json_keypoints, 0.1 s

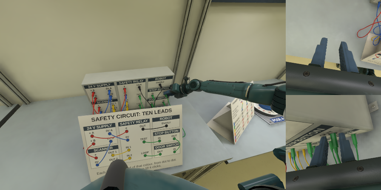R 613 -290 132, 58 46 -67, -1 -82 -57, 22. L 340 423 366, 44 0 -90, -1 -100 0, 25. Base. Head -12 40. Camera 113 -18 582, 75 -16 -64, -21 -98 0
{"right": {"points": [542.7, -344.9, 212.5, 613.0, -272.9, 143.9, 612.5, -307.6, 119.8]}, "left": {"points": [286.5, 423.4, 473.9, 339.4, 400.6, 366.2, 339.7, 445.2, 366.2]}, "base": [0.0, 0.0, 0.000], "head": [-0.208, 0.699]}

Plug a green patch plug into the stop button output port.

{"right": {"points": [532.3, -353.5, 227.5, 602.1, -280.8, 158.9, 601.9, -315.6, 134.8]}, "left": {"points": [286.0, 423.5, 474.1, 338.9, 400.7, 366.5, 339.2, 445.3, 366.5]}, "base": [-0.1, 0.0, 0.000]}
